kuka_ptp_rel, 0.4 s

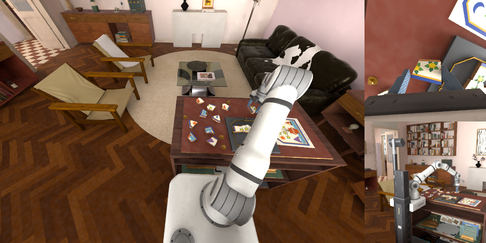R joints 29 51 72 0 56 33, 644 -320 906, 1 0 -100, -89 -47 -1, 66. Torso joints 505. Base. Head 3 52. Camera -1 154 1530, 62 3 -78, 5 -100 0

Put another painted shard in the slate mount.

PTP_REL {A1 -0.53, A2 -4.85, A3 9.75, A4 -0.52, A5 -5.07, A6 29.90}
GRIP(62.7)
